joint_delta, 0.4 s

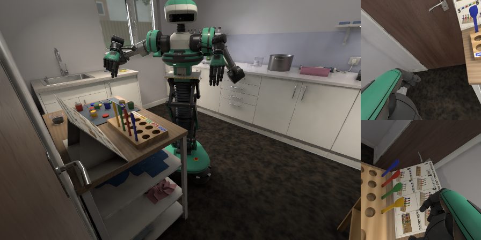R joints 29 68 -14 124 57 -74 15, 478 -296 1158, 20 -15 -97, 93 34 14, 33, tips 15 13 124, 15 80 125, 6 44 74, -10 40 66, -22 40 59. L joints 19 40 0 132 39 -104 27, 419 266 1128, 0 0 -100, -100 0 0, 96, tips 15 12 123, 21 -106 124, 4 -106 125, -13 -107 122, -28 -104 102. Torso joints 376. Base. Camera 1315 304 1347, -86 -22 -46, -23 97 -3

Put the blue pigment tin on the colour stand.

R166616770536612649378501t500500500i500501500m500500500r500500501l500500500 L500500497499498501500500 T501 B500500500
